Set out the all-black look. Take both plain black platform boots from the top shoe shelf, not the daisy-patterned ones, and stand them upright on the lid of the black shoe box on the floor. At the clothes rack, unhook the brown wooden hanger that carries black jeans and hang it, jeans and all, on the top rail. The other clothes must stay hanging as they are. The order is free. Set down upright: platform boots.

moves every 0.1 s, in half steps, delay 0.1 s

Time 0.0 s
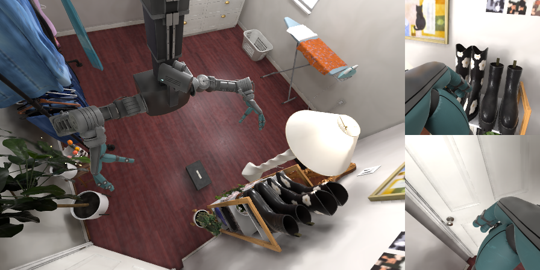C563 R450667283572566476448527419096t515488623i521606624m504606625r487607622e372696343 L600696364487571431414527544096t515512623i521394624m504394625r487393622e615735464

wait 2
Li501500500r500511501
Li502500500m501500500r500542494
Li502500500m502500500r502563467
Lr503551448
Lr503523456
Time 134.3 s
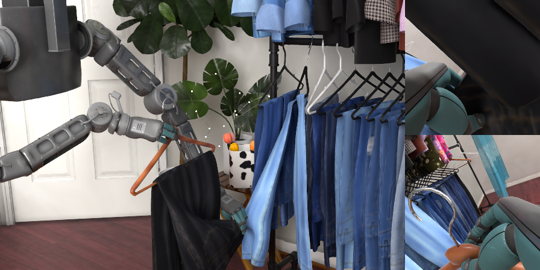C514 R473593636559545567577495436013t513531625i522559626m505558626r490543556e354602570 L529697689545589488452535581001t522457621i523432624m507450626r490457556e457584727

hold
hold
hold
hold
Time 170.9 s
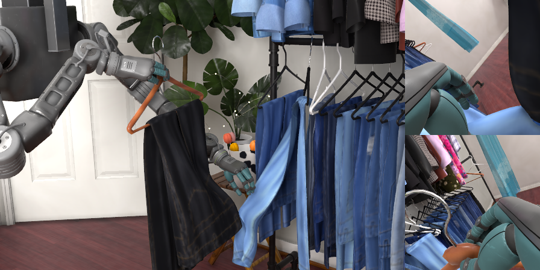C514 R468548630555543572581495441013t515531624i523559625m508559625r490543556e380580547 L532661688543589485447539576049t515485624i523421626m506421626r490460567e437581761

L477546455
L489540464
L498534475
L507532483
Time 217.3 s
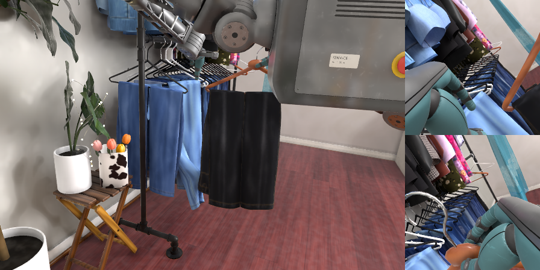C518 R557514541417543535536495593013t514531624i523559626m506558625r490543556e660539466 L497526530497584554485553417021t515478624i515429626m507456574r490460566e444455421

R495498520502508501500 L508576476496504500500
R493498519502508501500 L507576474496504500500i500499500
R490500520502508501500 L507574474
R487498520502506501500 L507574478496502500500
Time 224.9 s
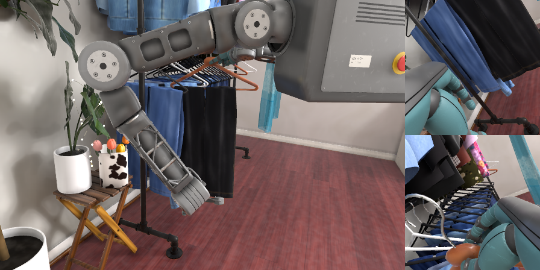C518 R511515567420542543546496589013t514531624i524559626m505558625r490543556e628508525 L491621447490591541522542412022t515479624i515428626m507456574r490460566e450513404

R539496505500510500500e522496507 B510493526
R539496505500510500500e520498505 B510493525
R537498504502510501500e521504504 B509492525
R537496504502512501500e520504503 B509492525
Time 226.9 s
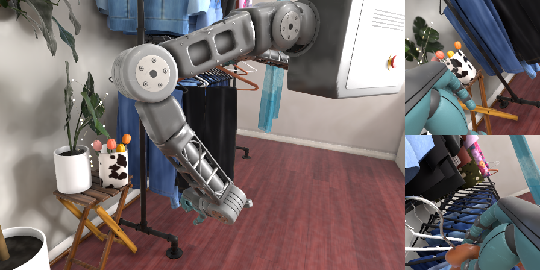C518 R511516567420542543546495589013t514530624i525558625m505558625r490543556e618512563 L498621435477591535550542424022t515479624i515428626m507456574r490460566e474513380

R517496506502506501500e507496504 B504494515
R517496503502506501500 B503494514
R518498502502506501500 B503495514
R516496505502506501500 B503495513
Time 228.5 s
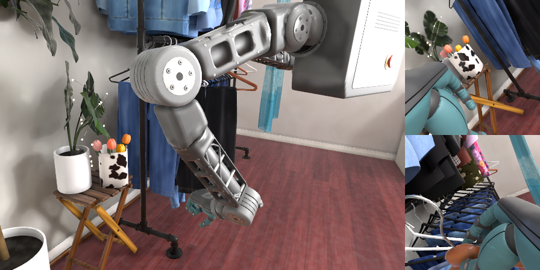C518 R511516567420542543546495589013t515530624i525558625m505557625r490543556e611512572 L503621432473591532557542430022t515479624i515428626m507456574r490460566e485513375

hold
hold
hold
hold
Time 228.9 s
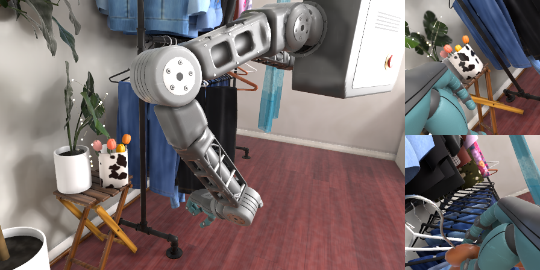C518 R511516567420542543546495589013t515530624i525558625m505557625r490543556e611512572 L503621432473591532557542430022t515479624i515428626m507456574r490460566e485513375

hold
hold
hold
hold
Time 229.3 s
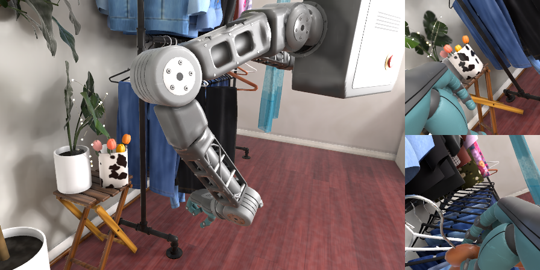C518 R511516567420542543546495589013t515530624i525558625m505557625r490543556e611512572 L503621432473591532557542430022t515479624i515428626m507456574r490460566e485513375

hold
hold
Ri495480490
hold
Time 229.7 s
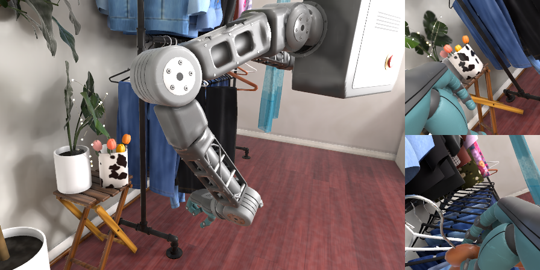C518 R511516567420542543546495589013t515530624i526558625m505557625r490543556e611512572 L503621432473591532557542430022t515479624i515428626m507456574r490460566e485513375

hold
Rt508533487i489481490m501489494
hold
hold
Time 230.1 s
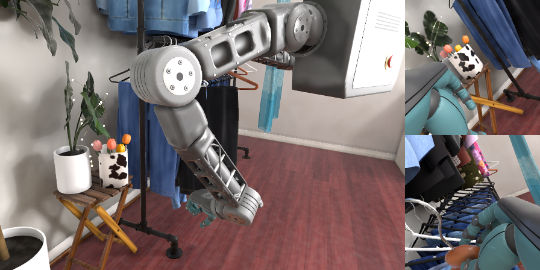C518 R511515567420542543546496589012t514530625i528556624m506557625r490543556e611512572 L503621432473591532557542430022t515479624i515428626m507456574r490460566e485513375

Ri493480490m499490495
hold
hold
hold
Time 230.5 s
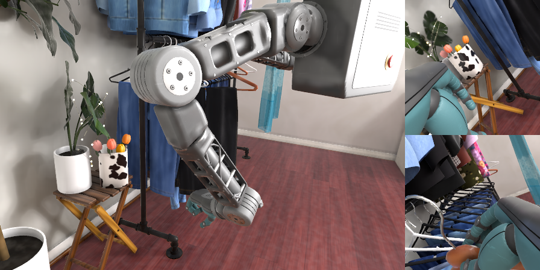C518 R511516567420542543546495589013t514529625i524558625m506557625r490543556e611512572 L503621432473591532557542430022t515479624i515428626m507456574r490460566e485513375

Rt509534486i496480491
hold
hold
hold
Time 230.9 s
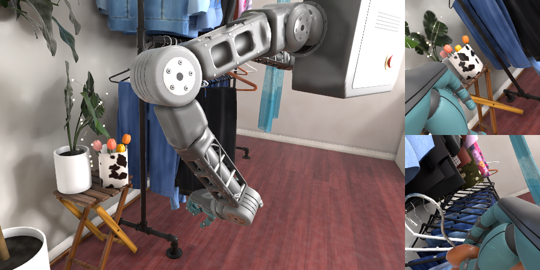C518 R511516567420542544546495589013t515530625i524558625m506557625r490543556e611512572 L503621432473591532557542430022t515479624i515428626m507456574r490460566e485513375

hold
hold
hold
hold
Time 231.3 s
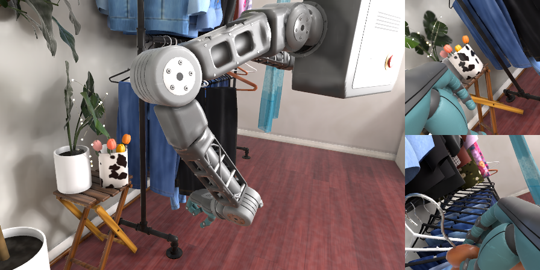C518 R511516567420542544546495589013t515530625i524558625m506557625r490543556e611512572 L503621432473591532557542430022t515479624i515428626m507456574r490460566e485513375

hold
hold
hold
hold
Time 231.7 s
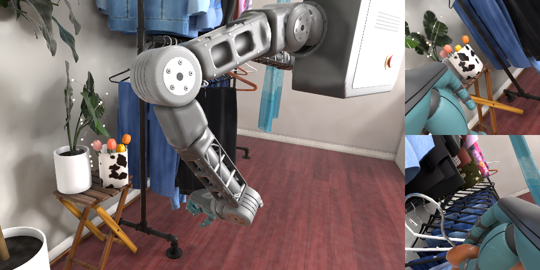C518 R511516567420542544546495589013t515530625i524558625m506557625r490543556e611512572 L503621432473591532557542430022t515479624i515428626m507456574r490460566e485513375

hold
hold
hold
hold
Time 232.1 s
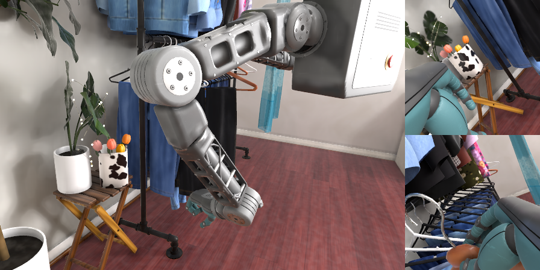C518 R511516567420542544546495589013t515530625i524558625m506557625r490543556e611512572 L503621432473591532557542430022t515479624i515428626m507456574r490460566e485513375

hold
Rt507533486m500491496
hold
hold
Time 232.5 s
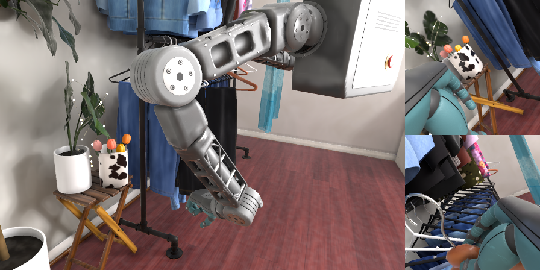C518 R511516567420542544546495589013t515530625i524558625m506557625r490543556e611512572 L503621432473591532557542430022t515479624i515428626m507456574r490460566e485513375

hold
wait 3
Lt500502501i500496501m499500503
Lt500511501i501486501m499499516
Lt500523501i502477500m498481539
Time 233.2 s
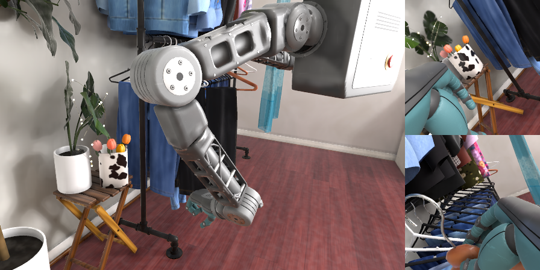C518 R511516567420542544546495589013t515530625i524558625m506557625r490543556e611512572 L503621432473591532557542430024t515480625i515425626m506457576r490460566e485513375

Lt500526499i506474498m499450546
Lt500523497i506481497m501445533
Li506490498m502463513
Li503496499m501479500
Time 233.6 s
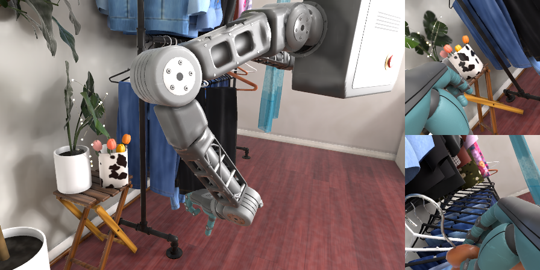C518 R511516567420542544546495589013t515530625i524558625m506557625r490543556e611512572 L503621432473591532557542430092t515509624i521397625m505407626r490460566e485513375

hold
L501500503t500499500i500501500m500495498
L509504515499504502500m500499500
L522508533499506506500t500497501i500503501m500503500
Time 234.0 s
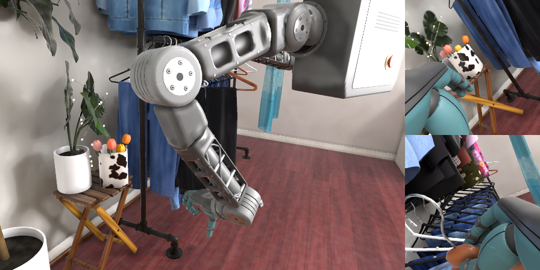C518 R511516567420542544546495589013t515530625i524558625m506557625r490543556e611512572 L503621432473591532557542429096t515511623i523395624m506395625r490460566e485513375

L537516554498512511500
L553522571497516512500t500496501i500504501m500504500
L559524579497518512500t500493502i500504501m500501501r500500499
L561522580496518514500t500497500m500503500
